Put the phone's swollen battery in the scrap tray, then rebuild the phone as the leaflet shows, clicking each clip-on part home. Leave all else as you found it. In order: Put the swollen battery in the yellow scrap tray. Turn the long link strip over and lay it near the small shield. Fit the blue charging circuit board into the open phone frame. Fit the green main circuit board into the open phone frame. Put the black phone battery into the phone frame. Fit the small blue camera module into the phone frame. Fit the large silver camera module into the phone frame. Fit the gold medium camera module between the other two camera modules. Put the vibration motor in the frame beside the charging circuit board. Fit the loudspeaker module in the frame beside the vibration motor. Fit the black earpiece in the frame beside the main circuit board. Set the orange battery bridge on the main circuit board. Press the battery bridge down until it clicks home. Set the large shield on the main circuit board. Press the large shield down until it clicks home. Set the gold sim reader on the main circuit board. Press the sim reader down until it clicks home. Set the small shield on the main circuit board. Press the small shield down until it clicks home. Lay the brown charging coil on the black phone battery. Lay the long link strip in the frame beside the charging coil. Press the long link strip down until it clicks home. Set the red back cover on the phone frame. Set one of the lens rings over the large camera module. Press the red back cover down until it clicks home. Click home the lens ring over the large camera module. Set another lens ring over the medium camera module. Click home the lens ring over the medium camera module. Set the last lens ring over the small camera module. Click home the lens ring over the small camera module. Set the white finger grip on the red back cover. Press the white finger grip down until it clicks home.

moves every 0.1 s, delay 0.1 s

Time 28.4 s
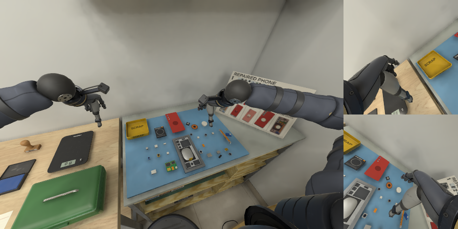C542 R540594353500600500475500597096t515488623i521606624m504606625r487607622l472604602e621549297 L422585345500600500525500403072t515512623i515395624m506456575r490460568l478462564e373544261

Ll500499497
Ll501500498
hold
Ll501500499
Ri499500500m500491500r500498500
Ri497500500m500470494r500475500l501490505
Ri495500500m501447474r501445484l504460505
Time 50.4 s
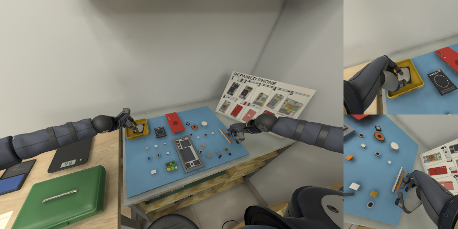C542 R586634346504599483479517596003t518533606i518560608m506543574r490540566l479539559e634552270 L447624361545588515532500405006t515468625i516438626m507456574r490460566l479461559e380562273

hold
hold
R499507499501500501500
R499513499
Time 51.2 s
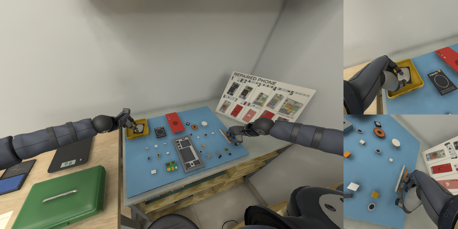C542 R586639346503599483480517597003t518533606i518560608m506543574r490540566l479539559e633553271 L447624361545588515532500405006t515468625i516438626m507456574r490460566l479461559e380562273

hold
R501501499
R501501497
R502501495
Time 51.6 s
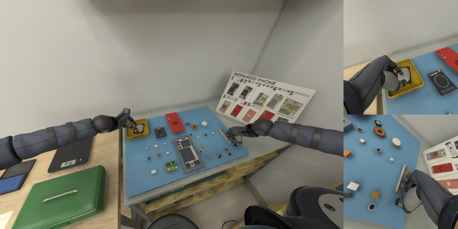C542 R586640346503599484480516597003t518533606i518560608m506543574r490540566l479539559e633554272 L447624361545588515532500405006t515468625i516438626m507456574r490460566l479461559e380562273

R502501493
R503501492
R504501489i499500500
R504501487
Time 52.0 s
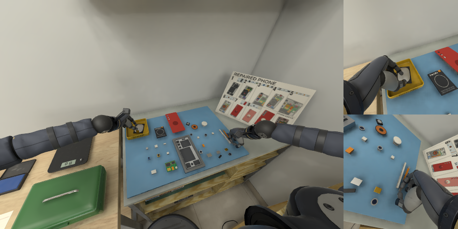C542 R587640343503599484480516597003t518533606i518560608m506543574r490540566l479539559e634553270 L447624361545588515532500405006t515468625i516438626m507456574r490460566l479461559e380562273

R505501486
R505501484
R506502483
R506501484
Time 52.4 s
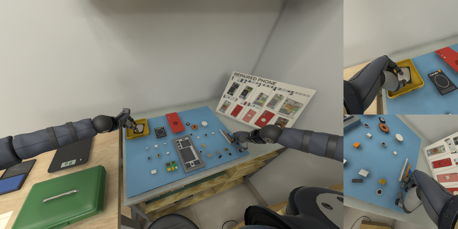C542 R589640337503599484480516597004t518533606i518561608m506543574r490540566l479539559e635550265 L447624361545588515532500405006t515468625i516438626m507456574r490460566l479461559e380562273

R506501484
R505501485
R504501485
R505500485
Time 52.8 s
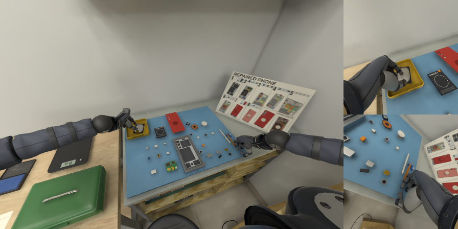C542 R592640330503599484480516597004t518533606i518561608m506543574r490540566l479539559e635547259 L447624361545588515532500405006t515468625i516438626m507456574r490460566l479461559e380562273

R505500485
R504501487
R503501489
R503500492
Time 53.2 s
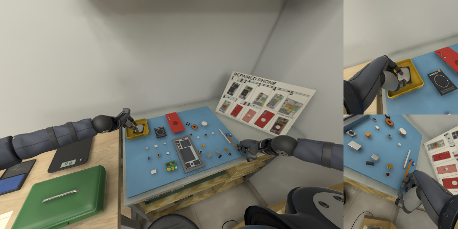C542 R593640324503599484480517597004t518533606i518561608m506543574r490540566l479539559e636544254 L447624361545588515532500405006t515468625i516438626m507456574r490460566l479461559e380562273

R502499494
R501499496e500501495
hold
R499497501
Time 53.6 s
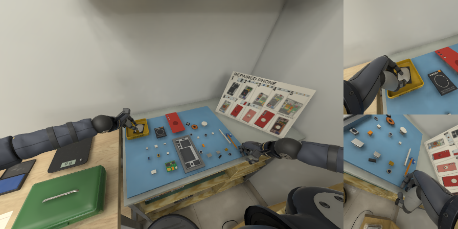C542 R594640322503599484480517597004t518533606i518561608m506543574r490540566l479539559e636543252 L447624361545588515532500405006t515468625i516438626m507456574r490460566l479461559e380562273

R499492501
R500487501
R502483500
R503481500
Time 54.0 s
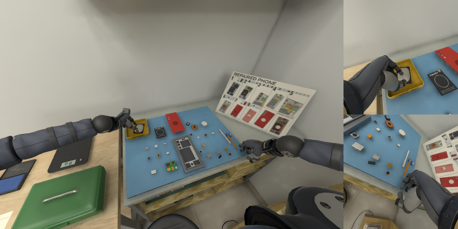C542 R594637322503599484480517597004t518533606i518561608m506543574r490540566l479539559e636542250 L447624361545588515532500405006t515468625i516438626m507456574r490460566l479461559e380562273

R502483501
R503488501
R502493501
R502496501
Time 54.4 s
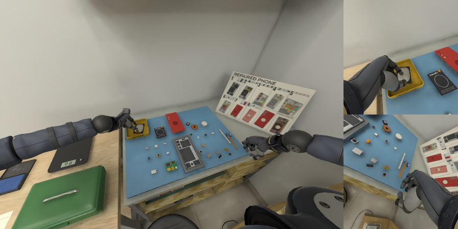C542 R595630323503599484480517597004t518533606i518561608m506543574r490540566l479539559e635540247 L447624361545588515532500405006t515468625i516438626m507456574r490460566l479461559e380562273

hold
hold
hold
R499499502501493500500
R497497504502485500500
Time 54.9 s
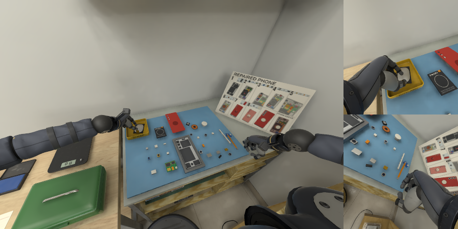C542 R596629323503599484480517597004t518533606i518561608m506543574r490540566l479539559e635539246 L447624361545588515532500405006t515468625i516438626m507456574r490460566l479461559e380562273

R496497507503477501500e500500504
R496498509504472502500e501504505
R496498510504469503500e501508509
R495499510504469503500e502512510
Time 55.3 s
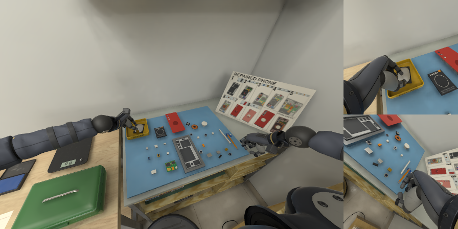C542 R594628326506599489451512587004t518533606i518561608m506543574r490540566l479539559e635539248 L447624361545588515532500405006t515468625i516438626m507456574r490460566l479461559e380562273

R495501511504469503500
R495502511503469503500
R496502510502468504500
R496503510502468504500
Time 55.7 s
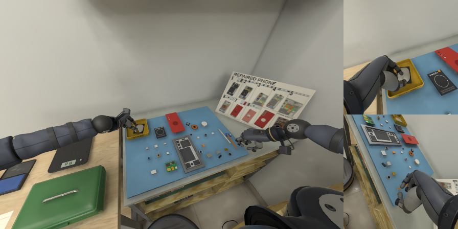C542 R593628330505600496421506561004t518533606i518561608m506543574r490540566l479539559e636546254 L447624361545588515532500405006t515468625i516438626m507456574r490460566l479461559e380562273

R496505510502469504500
R497506510501470504500
R498506508501472504500
R498507506501475504500
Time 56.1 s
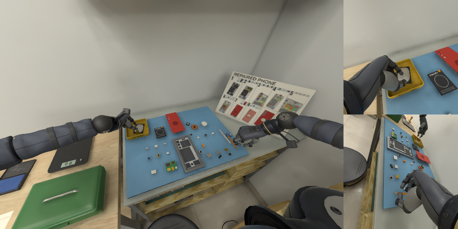C542 R591630335499600500401499513004t518533606i518561608m506543574r490540566l479539559e635551266 L447624361544588515532500405006t515468625i516438626m507456574r490460566l479461559e380562273

R498506504500480503500
R499505503499485501500
R500503501500491501500
R500502500500495500500
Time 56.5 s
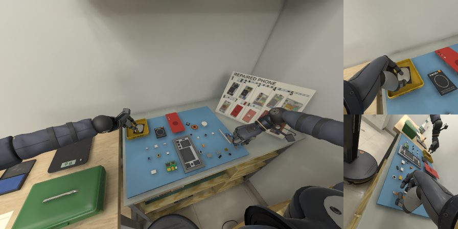C542 R590633337494600499401494485004t518533606i518561608m506543574r490540566l479539559e632555276 L447624361544588515532500405006t515468625i516438626m507456574r490460566l479461559e380562273

R500500499500498500500
hold
R500500500
hold
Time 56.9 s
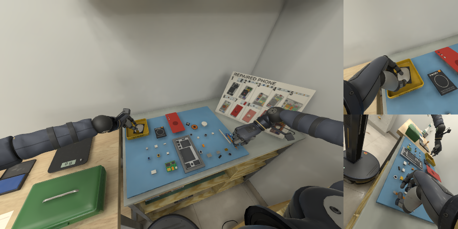C542 R590633337494600499403494478004t518533606i518561608m506543574r490540566l479539559e631555277 L447624361545588515532500405006t515468625i516438626m507456574r490460566l479461559e380562273

R500501500
R498507499
R497513498
R497515499499500500500
R499514499
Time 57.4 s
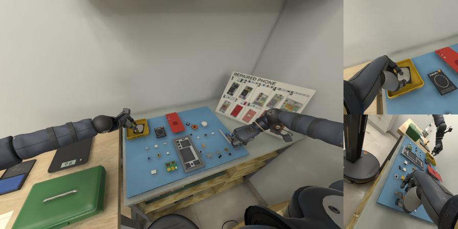C542 R589636337494600499403494478004t518533606i518561608m506543574r490540566l479539559e631556278 L447624361545588515532500405006t515468625i516438626m507456574r490460566l479461559e380562273

R500511500
R500508500
R500505500
R500504499
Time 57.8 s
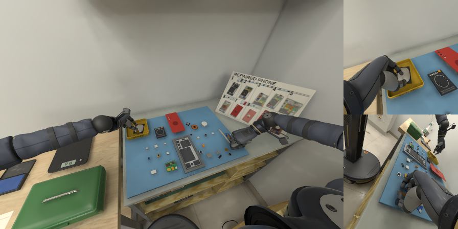C542 R589641337494600498403494478004t518533606i518561608m506543574r490540566l479539559e630558280 L447624361545588515532500405006t515468625i516438626m507456574r490460566l479461559e380562273

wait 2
R500501500t500500501
R500500499t500504501i500496500
Ri501495500
R500500500
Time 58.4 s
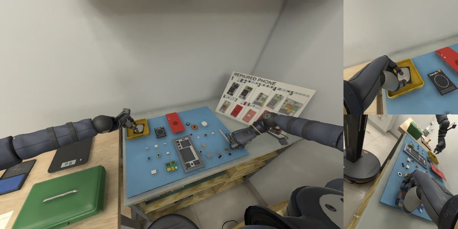C542 R589641337494600498403494478003t517534606i518560608m506543574r490540566l479539559e630558280 L447624361545588515532500405006t515468625i516438626m507456574r490460566l479461559e380562273

R499500500i501495500
R499500500t500497500i500499500
Rt500500498i500498498m500500499r500500499l500500499
Rt500502498i500497498m500500497r500500497l500500497
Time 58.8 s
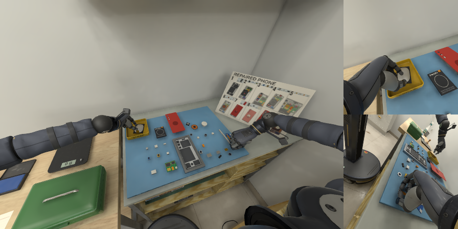C542 R589641337494600498403494478000t517536607i519556609m506543574r490540566l479539559e630558280 L447624361545588515532500405006t515468625i516438626m507456574r490460566l479461559e380562273

Rt501503498
Rt501504499i501496499m500500497r500500497
R500498500i501495498m500500497r500500497l501501498
R500496500m500500497r500500497l501501498
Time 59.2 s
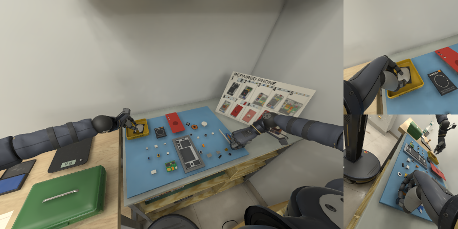C542 R589641337494600498403494478000t517535606i519555608m506543571r490540563l478539557e630558280 L447624361545588515532500405006t515468625i516438626m507456574r490460566l479461559e380562273

R500495498t501505498m500500497r500500497l501501498
R501495496
R502496495m500500497r500501497l500500498
R501498495
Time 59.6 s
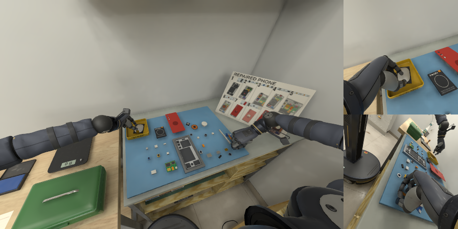C542 R589640336494600498403494478000t518535606i519554608m506543568r490540560l479540554e631557278 L447624361545588515532500405006t515468625i516438626m507456574r490460566l479461559e380562273

R501499497t500506497m500500497l500500498
hold
R500500500m500501498r499501499l500501499
hold
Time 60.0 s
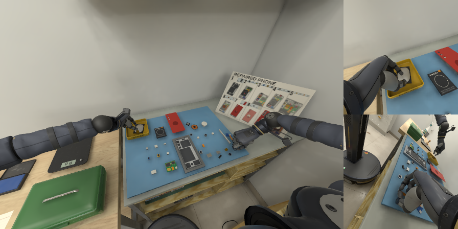C542 R589639334494600498403494478000t518535607i519554608m507543565r490541558l479540552e631556277 L447624361545588515532500405006t515468625i516438626m507456574r490460566l479461559e380562273

R500500498
R502500493m500501499r500501499l500501499
R504500487
R505501483t500505498r500501499
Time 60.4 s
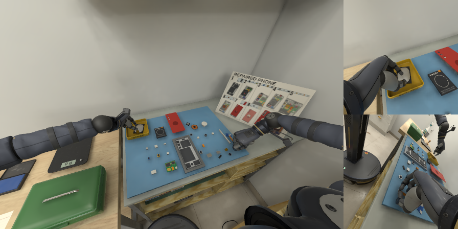C542 R590639333494600498403494478000t518535606i519554608m506545563r490542557l478542552e632556276 L447624361545588515532500405006t515468625i516438626m507456574r490460566l479461559e380562273

R505502481t500503499i500498499m500500501r500501501l501499501
R504503483m500499503r500500502l501499502
R504504487t500503498m500499504r500499503l501499503
R503504492l500499502
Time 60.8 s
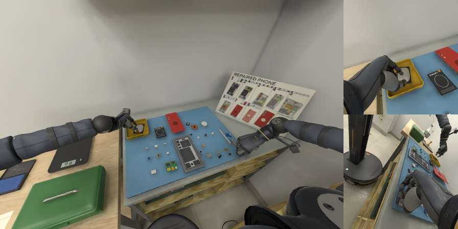C542 R592640326494600498403494478000t517535607i519555608m507545564r490543557l479541552e633553271 L447624361545588515532500405006t515468625i516438626m507456574r490460566l479461559e380562273

R501503495
hold
R500501499t500502499m500500501r500500501
Rt500501500i500499500m500500501r500500501
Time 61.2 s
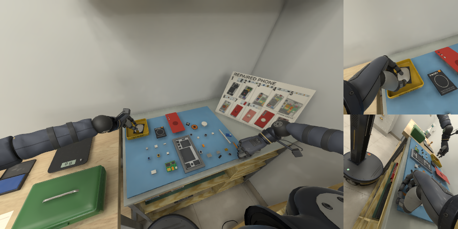C542 R593641323494600498403494478000t517535606i519555608m507544567r490541559l478540554e634553269 L447624361545588515532500405006t515468625i516438626m507456574r490460566l479461559e380562273

Rt500499500i500501500m500500499r500500499
Rt500498500i500502500m500500499r500500499
Rt500496500i500504500
Rt500497500i499506500m500500502r500500502l500500502
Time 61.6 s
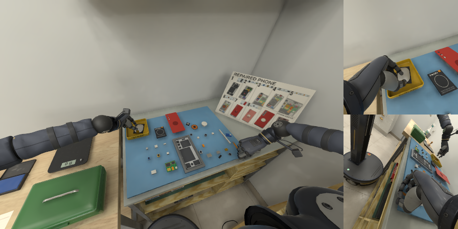C542 R593641323494600498403494478000t517535606i519555608m507544566r490541559l478540554e634553270 L447624361545588515532500405006t515468625i516438626m507456574r490460566l479461559e380562273

Rt500499500m500500505r500500503
Rm500500506r500500504
Rm500500505l500500502
Rr500500502
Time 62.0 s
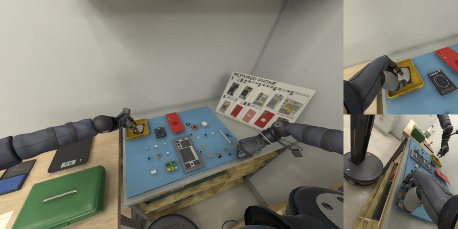C542 R593641323494600498403494478005t517532606i518561608m507544571r490541562l478540556e634553270 L447624361545588515532500405006t515468625i516438626m507456574r490460566l479461559e380562273

R500499500m500500502r500500502l500500502
R500497500
R500494500
R500489501r500499501l501500501
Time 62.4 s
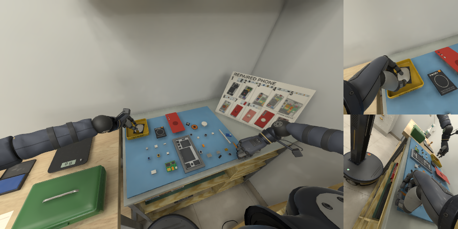C542 R593641323494600498403494478005t517532606i518562608m507544574r490541564l478540558e634553269 L447624361545588515532500405006t515468625i516438626m507456574r490460566l479461559e380562273

R499484503
R499484505r500499501l501499501
R499487506
R499491505
